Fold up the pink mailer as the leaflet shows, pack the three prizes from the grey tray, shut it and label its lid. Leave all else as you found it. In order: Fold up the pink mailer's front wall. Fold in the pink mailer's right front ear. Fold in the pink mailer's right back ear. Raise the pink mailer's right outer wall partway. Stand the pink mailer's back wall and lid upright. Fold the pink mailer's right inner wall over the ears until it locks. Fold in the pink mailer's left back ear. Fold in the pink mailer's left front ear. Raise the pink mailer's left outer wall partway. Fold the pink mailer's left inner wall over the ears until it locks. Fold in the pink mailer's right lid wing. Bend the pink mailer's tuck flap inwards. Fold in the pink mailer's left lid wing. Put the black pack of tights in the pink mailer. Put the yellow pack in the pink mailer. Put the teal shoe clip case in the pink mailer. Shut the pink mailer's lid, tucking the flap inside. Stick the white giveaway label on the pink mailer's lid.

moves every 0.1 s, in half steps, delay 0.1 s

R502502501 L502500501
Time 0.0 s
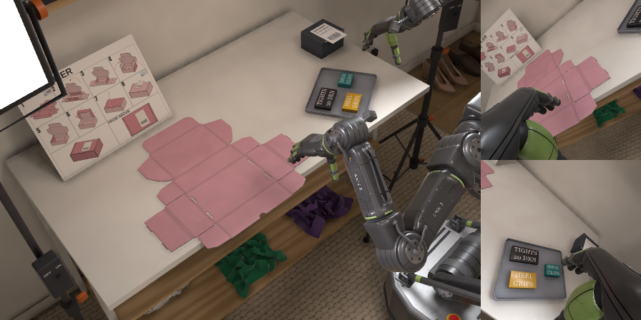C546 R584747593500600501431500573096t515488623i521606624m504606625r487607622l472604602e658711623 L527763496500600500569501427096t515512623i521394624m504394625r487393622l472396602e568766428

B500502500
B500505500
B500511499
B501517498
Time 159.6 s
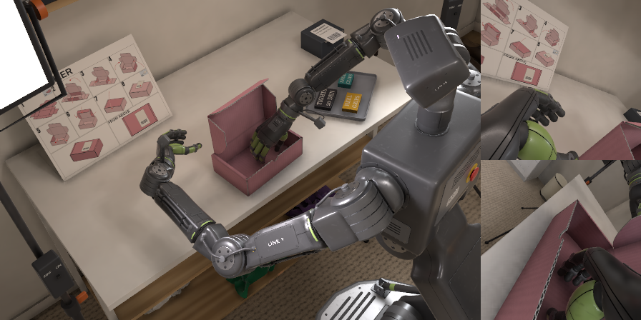C546 R497799546484598515424498435049t513518624i520583625m504581625r487582621l473584610e582715575 L439765529567537564569500428053t515487624i521419626m504419625r487419621l473416610e474760426

R508478503e503470500 L481494479484506518500
R508428499502504494500e508434499 L465486457468512536500t500506500i500494500m500494500r500494500l500495500
R513396482502516501500t501497500i501499500e512396491 L472484444469516539500t500518500i500482500m500483500r501484500l500486496
R533402469500526500500e520394487 L490492440473520533500t501521500i500479499m500477500r500477500l500484494
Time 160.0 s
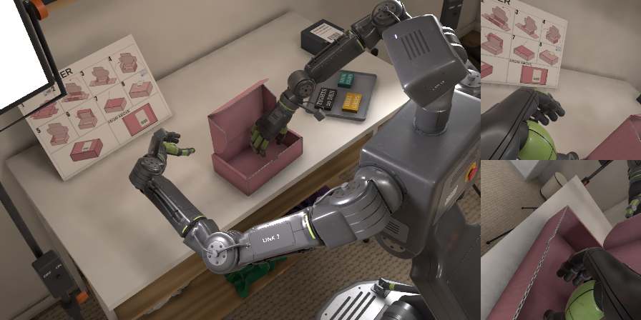C546 R498789546487598516422500437052t515514624i520581626m504581625r487582621l473584610e583709575 L434763523563557553565500424060t515491624i521415626m504415625r487415622l472412609e471754425

R552414477495534496500e552438504 L514504438483528522500t501518499m500482500l500489495
R570426502486544495500e587478520 L545522436493538510500i500492498r500490500
R585446533476548492500 L568534436500544500500r500497500l499494497
R595470563464546488500 L574534433502546497500
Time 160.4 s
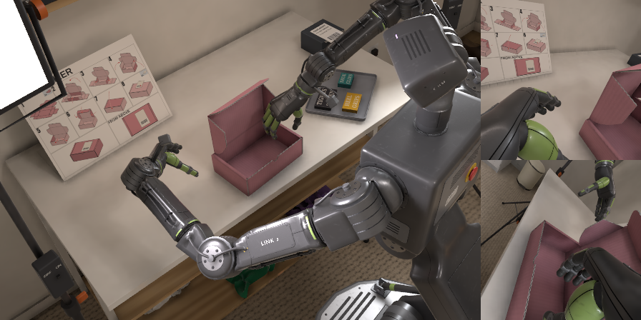C546 R511771544493599512408498462054t515512624i521581626m504581625r487582621l473584610e595694576 L440767508564570532545500411096t516511623i521396624m504394626r487393622l472399604e468749418

R594490585461542489500t500491500i500509500m500509500r500509500l500507499 L568530438502542497500e508512466
R589502596467540491500e625552506 L557526450500536497500
R575512603479538495500 L538520466500524497500
R556524609495532496500 L516508485
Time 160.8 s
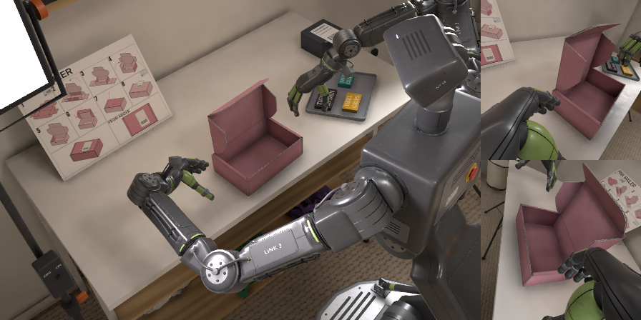C546 R530769561500599488400499493069t515505624i521589626m504589625r487590621l473590609e623700579 L453773496572569512517500402096t516512623i521394624m504394626r487393622l472396602e470752411

R543530614507526498500l500501500 L504504495
R537532615513524500500 L501502498
R537532615514524501500l500501500
R537532615513524500500l500501500
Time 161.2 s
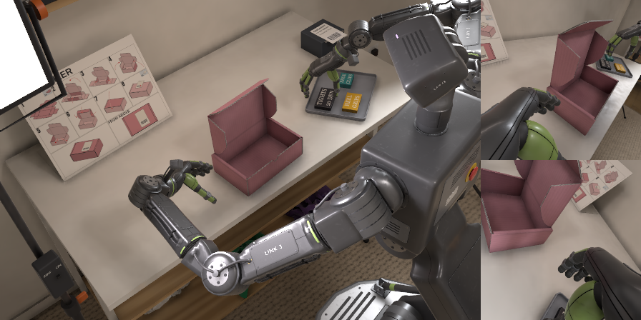C546 R540775586498600492401499514071t515503624i521590626m504590625r487591621l472592608e635707578 L454773495572568511515500401096t516512623i521394624m504394626r487393622l472396602e471753410

R534528602512522501500
R527524585510520500500
R518518556507514500500
R508508523
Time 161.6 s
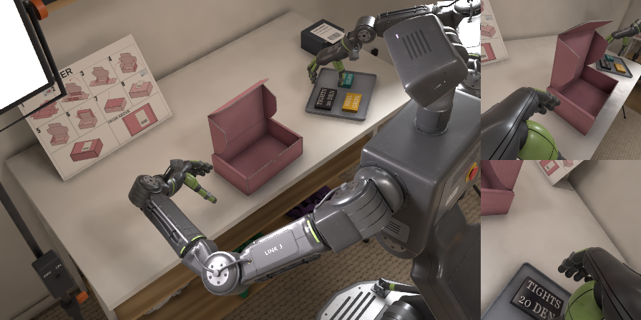C546 R546780607498600500404498529071t515503624i521590626m504590625r487591621l473591608e638710577 L454773495572568511515500401096t516512623i521394624m504394626r487393622l472396602e471753410

hold
hold
hold
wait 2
R504500495 L502500497
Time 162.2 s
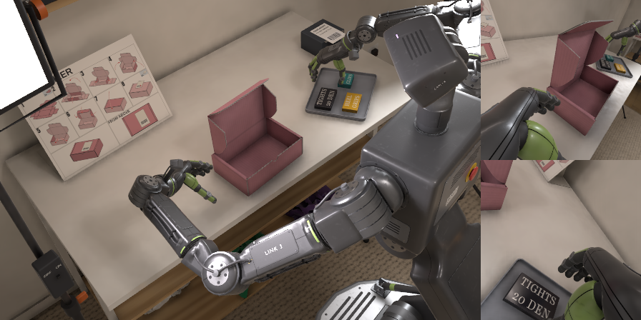C546 R547781609497600501405497530071t515503624i521590626m504590625r487591621l473591608e638711577 L454773495572568511515500401096t516512623i521394624m504394626r487393622l472396602e471753410

R504498495 L504500495
hold
hold
hold
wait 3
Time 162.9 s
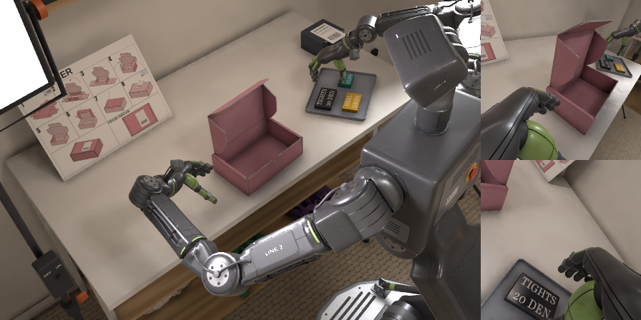C546 R547781609497600501405497530071t515503624i521590626m504590625r487591621l473591608e638711577 L455773494572568511515500401096t516512623i521394624m504394626r487393622l472396602e471753410

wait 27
R497526490500502500500
R495552484500506500500
R494564485
R496562489
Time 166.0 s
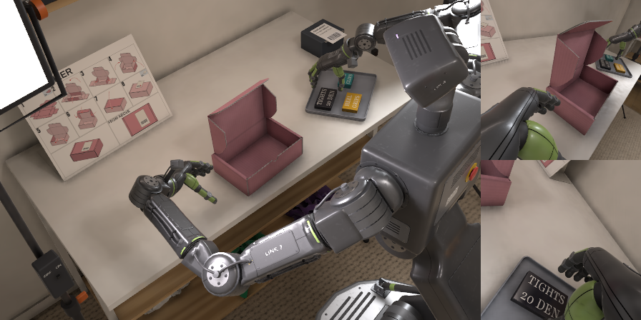C546 R546788607497600501406497533071t515503624i521590626m504590625r487591621l473591608e637712578 L455773494572568511515500401096t516512623i521394624m504394626r487393622l472396602e471753410

R499552494500502500500
R501540498
R501522498
hold
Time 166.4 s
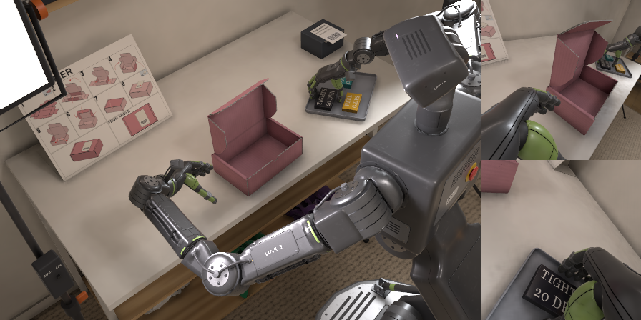C546 R545798606498600500406498534071t515503624i521590626m504590625r487591621l473591608e633715579 L455773494572568511515500401096t516512623i521394624m504394626r487393622l472396602e471753410

hold
Rt500507500i500495500m500494500r500493500l500494501
Rt500513500i500489500m500488500r500487500l500488501
R501502498t500512500i500489500m500488500r500488500
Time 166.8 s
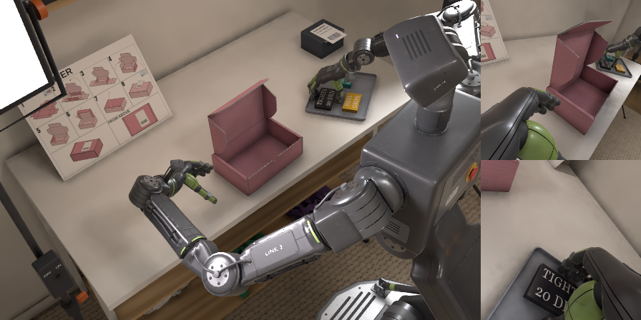C546 R546798606498600501406498534065t515507624i521587626m504587625r487587621l473586610e633716579 L455773494572568511515500401096t516512623i521394624m504394626r487393622l472396602e471753410

Rt500510500i500490500m500494500r500495500l499494499
Rt500502500i500501500m500501500r501500500l499501499
Rt500507499i500501499r500499500
Rt500511499i500498500m500499500
Rt500510499m500498499r500499500
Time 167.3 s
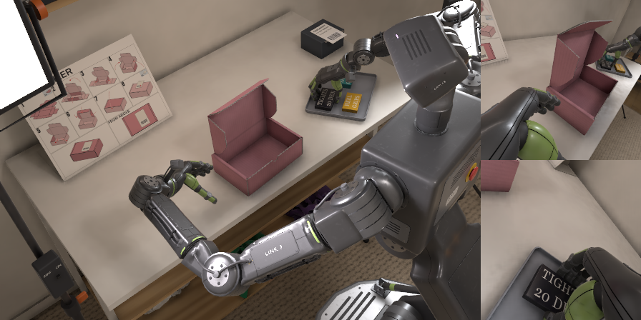C546 R546798606498600501406498534053t515513624i521581626m504581625r488580621l472580609e633716579 L455773494572568511515500401096t516512623i521394624m504394626r487393622l472396602e471753410

Rt500511499i500493500m500494499l500497500
Ri500493499r500498500
Rl500497500
R503500500
R503460500t499512499
R500404497
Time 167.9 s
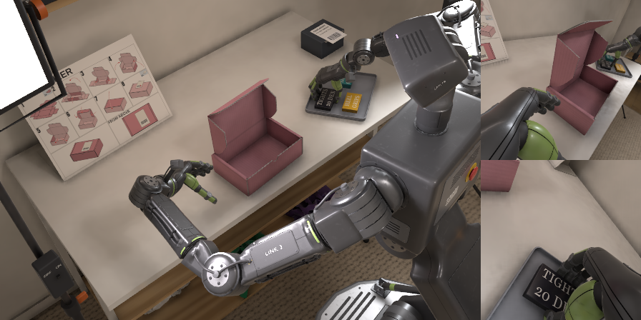C546 R546798606498600501406498534051t516514624i521580625m504580625r487580622l472577609e633716579 L455773494572568511515500401096t516512623i521394624m504394626r487393622l472396602e471753410

R487396468500508500500e529488491
R474426428500520500500
R461456401500528500500
R451470384500532500500
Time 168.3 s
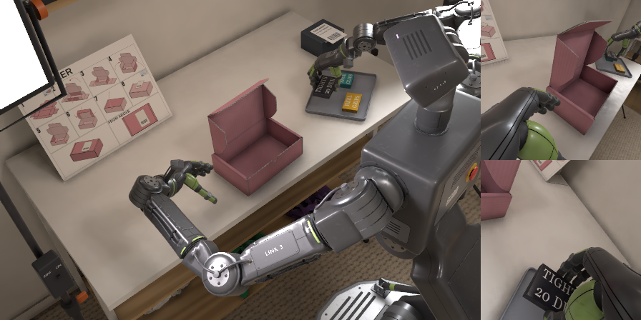C546 R543780598498600501409498540051t515514625i521580625m504580625r487580622l472577609e638713577 L455773494572568511515500401096t516512623i521394624m504394626r487393622l472396602e471753410

R449480375500536500500
R450484373499536502500e398488517
R453486385499532502500e389484512
R463486405500526500500
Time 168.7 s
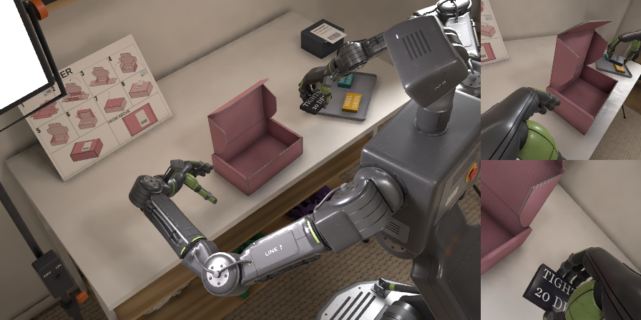C546 R532774572498600502421497562051t515514625i521580625m504580625r487580622l472577609e623711581 L455773494572568511515500401096t516512623i521394624m504394626r487393622l472396602e471753410

R478492436500518500500
R493498472
R501500496497502500500
L503500500
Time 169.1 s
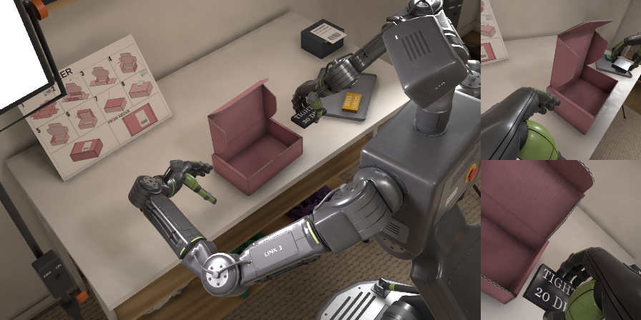C546 R526772558498600503431497572051t515514625i521580625m504580625r487580622l472577609e607709581 L455773494572568511515500401096t516512623i521394624m504394626r487393622l472396602e471753410

hold
hold
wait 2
R502502501
hold
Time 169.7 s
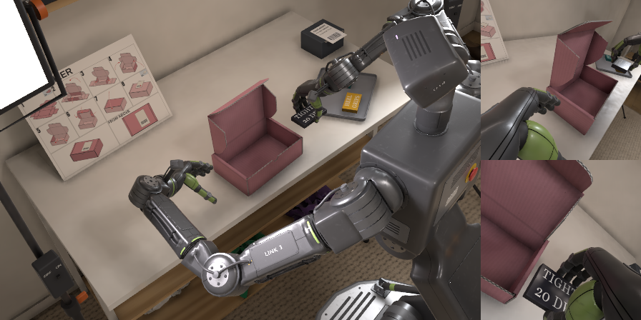C546 R527772559498600502431497572051t515514625i521580625m504580625r487580622l472577609e607709581 L455773494572568511515500401096t516512623i521394624m504394626r487393622l472396602e471753410

hold
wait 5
R469502465
R434502431e395494484
R420504416e376496473
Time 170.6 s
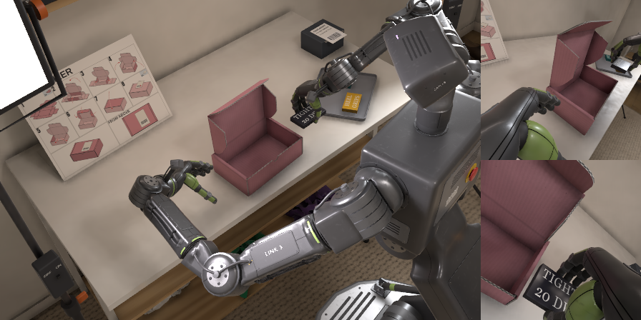C546 R522772554498600502431497572051t515514625i521580625m504580625r487580622l472577609e596709579 L455773494572568511515500401096t516512623i521394624m504394626r487393622l472396602e471753410

R422502420e385504464
R422504424e394506459
R419508438e403506450
R412514477
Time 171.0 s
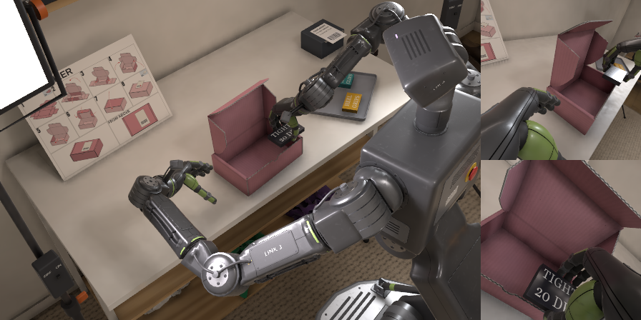C546 R506773539499600502431497572051t515514625i521580625m504580625r487580622l472577609e577710573 L455773494572568511515500401096t516512623i521394624m504394626r487393622l472396602e471753410

R416528515
R442558524
R475590517e484550488
R495588506e493550492
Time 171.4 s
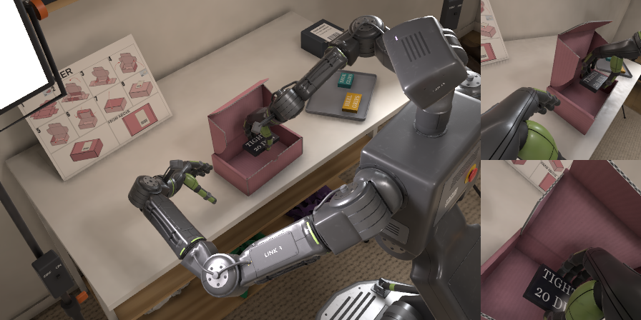C546 R489780539499600502431498572051t515514625i521580625m504580625r487580622l472577609e565715565 L454773494572568511515500401096t516512623i521394624m504394626r487393622l472396602e471753410

R502572501e496538495
R504556501
R504538501
R502516501
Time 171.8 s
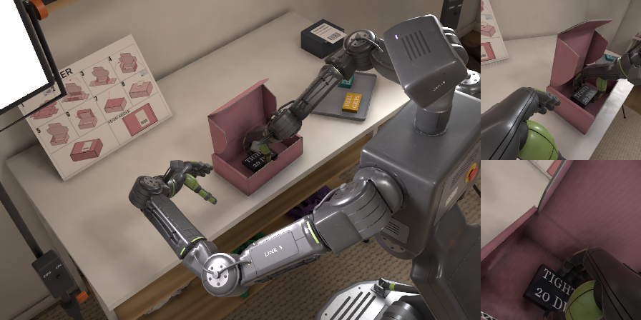C546 R488796539499600502431497572051t515514625i521580625m504580625r487580622l472577609e564724564 L455773494572568511515500401096t516512623i521394624m504394626r487393622l472396602e471753409

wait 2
R503502500
hold
Rt501510499i499496500m500497500
Rt500504500i500498500m500499500r500499500
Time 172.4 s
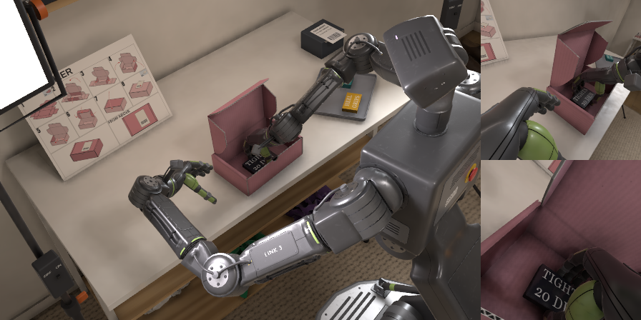C546 R488798539498600502431497572051t515514625i521580625m504580625r487580622l472577609e564725563 L455773494572568511515500401096t516512623i521394624m504394626r487393622l472396602e471753409

Rt500499500i500501500m500501500r500501500l500501500
Rt500497500i500503500m500503500r500503500l500503500
Rt500495500i500505500m500505500r500505500l500506500
Rt500492500i500507500m500507500r500507500l501510500
Rt500495500i500504500m500504500r500505500
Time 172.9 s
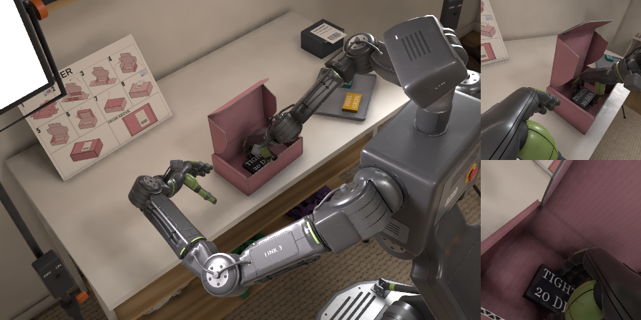C546 R488798539498600502431497572058t515511625i521584625m504583625r487583622l472580609e564725564 L455773494572568511515500401096t516512623i521394624m504394626r487393622l472396602e471753409

hold
R502494501l500502500
R502454501
R503406500e509444512
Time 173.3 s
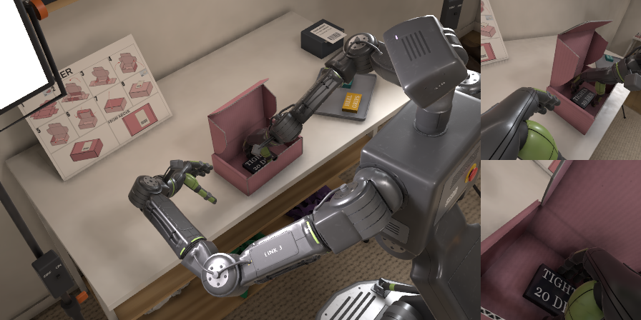C546 R488798540498600502431497572067t515506625i521588625m504588625r487588622l473589609e564725564 L455773494572568511515500401096t516512623i521394624m504394626r487393622l472396602e471753410

R516390492e513432512 Le499496502
R535402483e521442515
R567440480e537462525
R594474488e550474530
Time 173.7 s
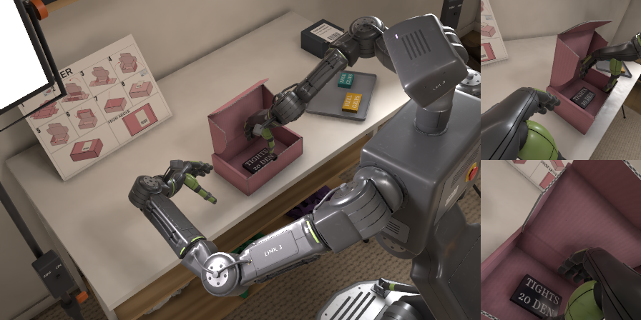C546 R491777538498600502431497572067t515506625i521588625m504588625r487588622l473589609e567713567 L455773494572568511515500401096t516512623i521394624m504394626r487393622l472396602e471753409

R602496523
R597502564t500499500i500502500m500502500r501502500l500502499
R593504586e626496549
R593506589500498500500t500499500e633494536
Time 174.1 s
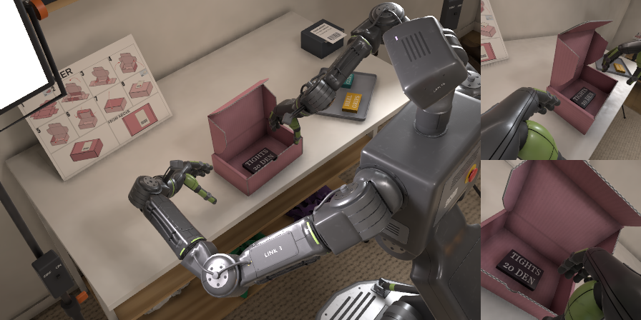C546 R511773543498600502431497572067t515506625i521588626m504588625r487588622l473589609e584710575 L455773494572568511515500401096t516512623i521394624m504394626r487393622l472396602e471753409

R589508588501490498500l499503499
R589512588501484498500
R588514590500478500500
R586514592500474500500
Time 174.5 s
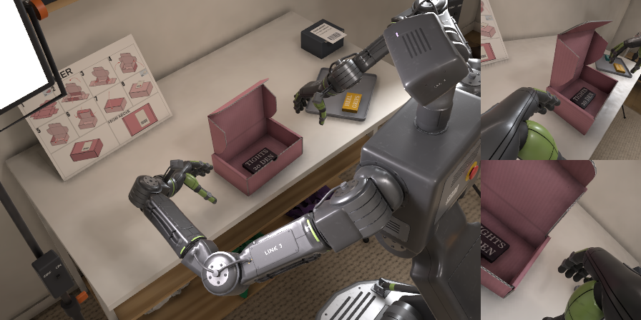C546 R531775562498600502426497567069t515505625i521589626m504589625r488590622l473589609e615710581 L455773494572568511515500401096t516512623i521394624m504394626r487393622l472396602e471752410

R588516593501472498500
R589516591501472498500
R586516592501470498500
R583516589502470501500
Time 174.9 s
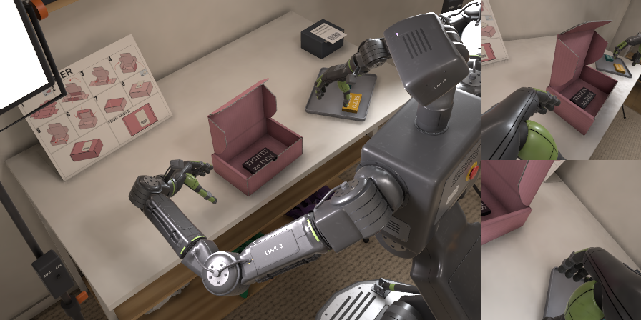C546 R550778582498600501414498551069t515505625i521589626m504589625r488590622l473589609e646714574 L455773494572568511515500401096t516512623i521394624m504394626r487393622l472396602e471752410

R573512576502474501500
R558510560501480498500
R531506533501488498500
R510504510
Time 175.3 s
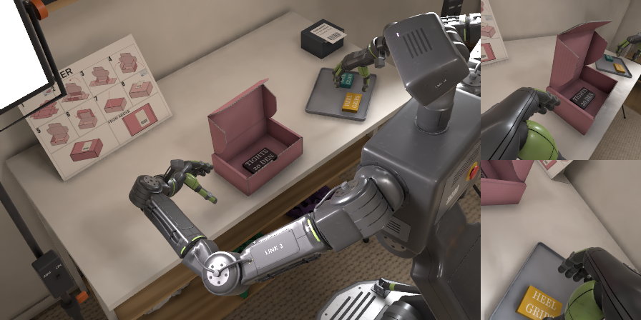C546 R565780599497600501406497534069t515505625i521589626m504589625r488590622l473589609e658716567 L455773494572568511515500401096t516512623i521394624m504394626r487393622l472396602e471752410

hold
hold
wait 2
R500502497
R499502494
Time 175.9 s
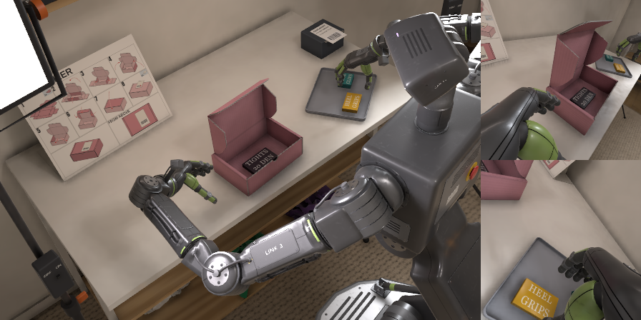C546 R566781600497600501405497532069t515505625i521589626m504589625r488590622l473589609e659716567 L455773494572568511515500401096t516512623i521394624m504394626r487393622l472396602e471752410

hold
hold
hold
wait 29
R498526499500502500500
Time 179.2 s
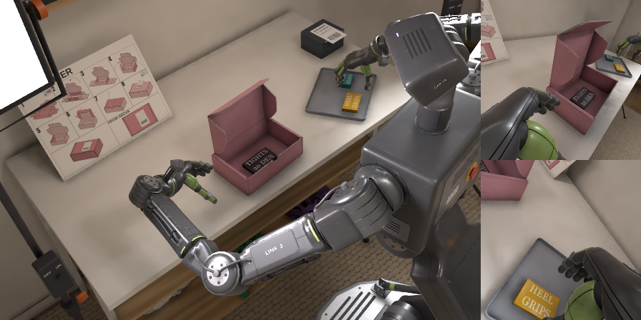C546 R566781599497600501405497532069t515505625i521589626m504589625r488590622l473589609e659716567 L455773494572568511515500401096t516512623i521394624m504394626r487393622l472396602e471752410

R494554498500504500500
R494564498
R497560498
R500552497
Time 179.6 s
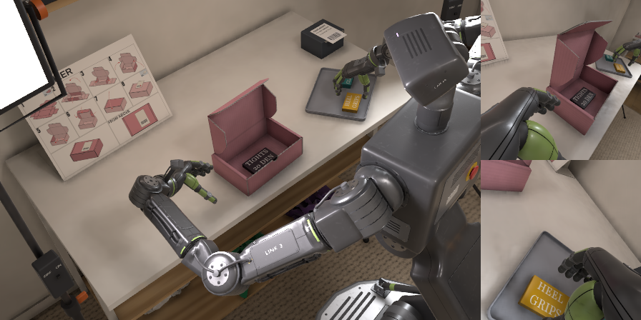C546 R565791599497600501406497534069t515505625i521589626m504589625r488590622l473589609e656717569 L455773494572568511515500401096t516512623i521394624m504394626r487393622l472396602e471752410

R501540498
R501522498
R501508498
hold
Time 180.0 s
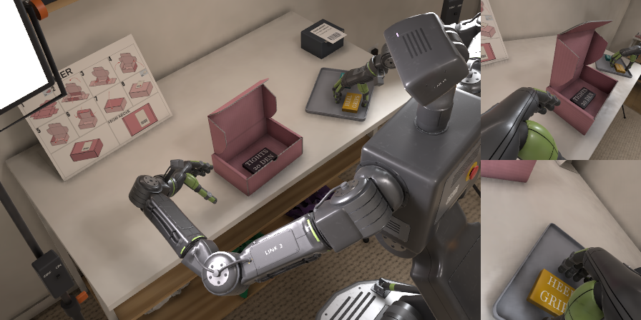C546 R565798599497600501406497534069t515505625i521589626m504589625r488590622l473589609e653718571 L455773494572568511515500401096t516512623i521394624m504394626r487393622l472396602e471752410

Rt500505500i500495500m500494500r500494500l499496500
Rt500511500i500489500m500488500r500488500l499490500
Rt500511500i500489500m500488500r500488500
Rt500510500i500488500m500488500r500488500l500494498
Rt500509500i500495500m500495500r500495500l500499499
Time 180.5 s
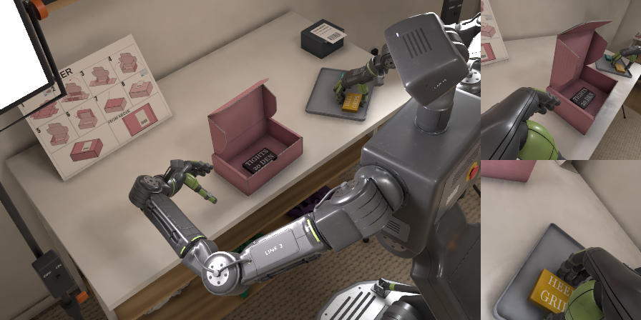C546 R565798599497600501406497534051t515513625i521580626m504579625r488579622l473579610e653718571 L455773494572568511515500401096t516512623i521394624m504394626r487393622l472396602e471752410

Rt500498500i500499500m500499500r499500500l500494500
Rt500504499i500499499m500500499r500499500l500495500
Rt500509498i500496499m500498499
Rt500512498i500495499m500497499
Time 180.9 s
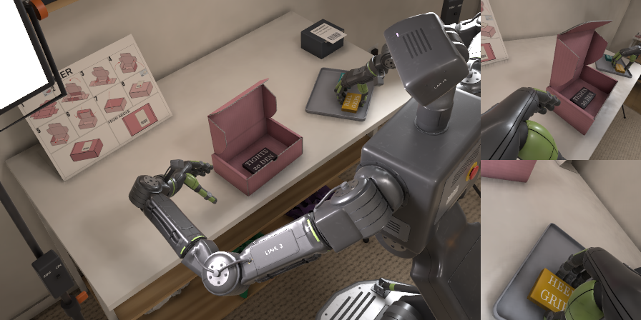C546 R565798599497600501406497534047t516514625i521576625m504576625r488576622l473573609e653718571 L455773494572568511515500401096t516512623i521394624m504394626r487393622l472396602e471752410

Rr500498499
Rt500512498i500493499m500495499r500497499l500498500
Rt500511499
Rr500498500
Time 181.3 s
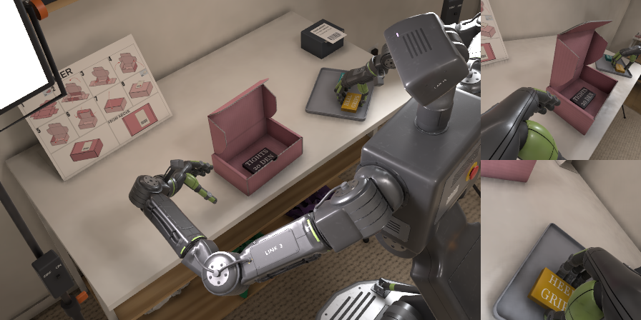C546 R565798599497600501406497534045t516516624i521576625m504576625r488575622l473573609e653718571 L455773494572568511515500401096t516512623i521394624m504394626r487393622l472396602e471752410

R501500498t499511499
R500466500
R500416500500502500500
R484402481500506500500
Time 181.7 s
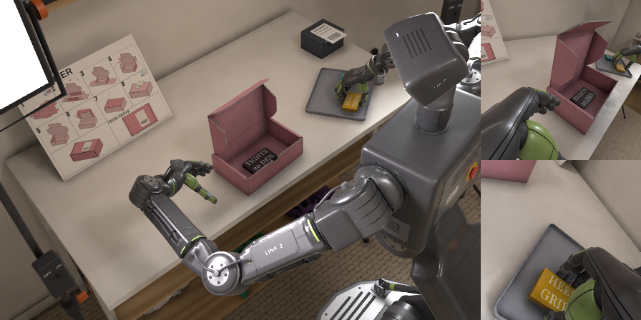C546 R565793600497600501406497534045t515515624i521575625m504575625r488575622l473571609e656717569 L455773494572568511515500401096t516512623i521394624m504394626r487393622l472396602e471752410

R461422456500514500500
R438450436500522500500
R426474422500526500500
R419484415500528500500e420490540
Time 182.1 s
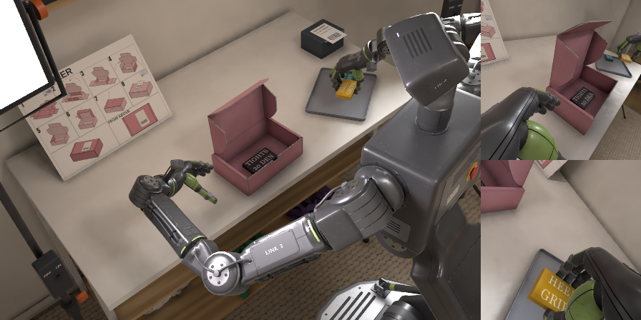C546 R557778591498600501410497543045t515515624i521575625m504575625r488575622l473571609e654715570 L455773494572568511515500401096t516512623i521394624m504394626r487393622l472396602e471752410

R418486412499528502500e401490543
R418486412499528502500e381490539
R420488413499528502500e363492530
R429488425499524502500e374492519
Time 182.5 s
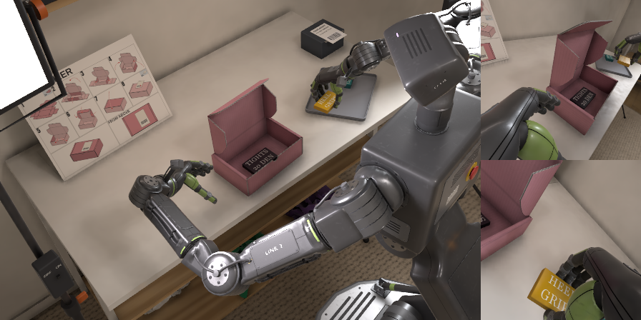C546 R540775573498600502420497561045t515515624i521575625m504575625r488575622l473571609e632714579 L455773494572568511515500401096t516512623i521394624m504394626r487393622l472396602e471752410

R444490438499520502500e391492506
R469494462500514500500
R489498484
hold
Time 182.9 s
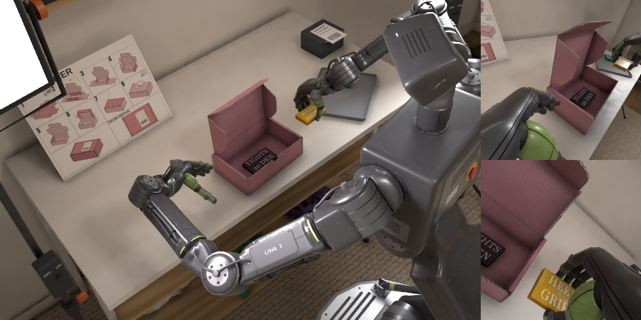C546 R527772560498600503431497572045t515515624i521575625m504575625r488575622l473571609e609712581 L455773494572568511515500401096t516512623i521394624m504394626r487393622l472396602e471752410

hold
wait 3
R503500500
hold
R503500500
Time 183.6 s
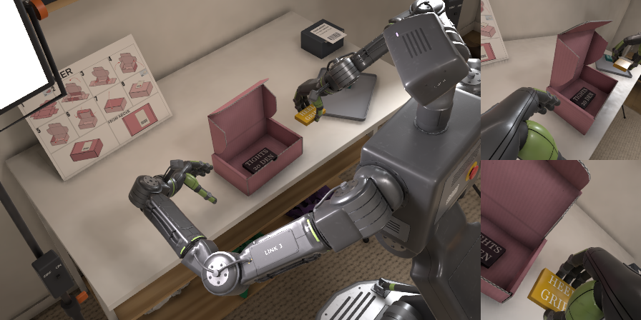C546 R527772560498600503431497572045t515515624i521575625m504575625r488575622l473571609e609712581 L455773494572568511515500401096t516512623i521394624m504394626r487393622l472396602e471752410

hold
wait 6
R469502467
R436502435
R423504423e384504479
